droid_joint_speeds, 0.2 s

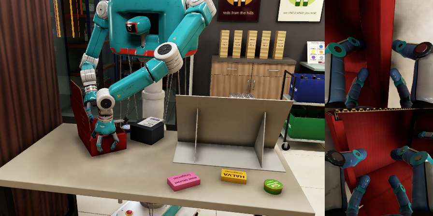R joints 5 26 -44 106 29 -58 31, 337 -97 88, 29 46 -84, 90 16 40, 50, tips 0 -32 123, 31 0 123, 0 31 123, -29 0 123. L joints 54 8 -79 43 77 -58 -33, 443 55 33, -10 -17 -98, -26 96 -14, 52, tips 0 33 123, 33 0 123, 0 -32 123, -33 0 123. Torso joints 637. Base. Camera 1193 794 535, -81 -50 -31, -53 85 1

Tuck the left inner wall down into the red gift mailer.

[0.00, 0.00, 0.00, 0.00, 0.01, 0.00, 0.00, 0.60, 0.000, 0.000, 0.000, 0.000, 0.000, 0.000, 0.000, 0.000, 0.000, 0.000, 0.000, 0.000, -0.01, -0.07, 0.03, -0.18, 0.06, 0.01, -0.15, 0.68, 0.000, -0.043, -0.007, -0.075, 0.000, -0.010, 0.000, 0.058, -0.011, 0.060, 0.000, -0.011, 0.000, 0.000, 0.000, 0.00]
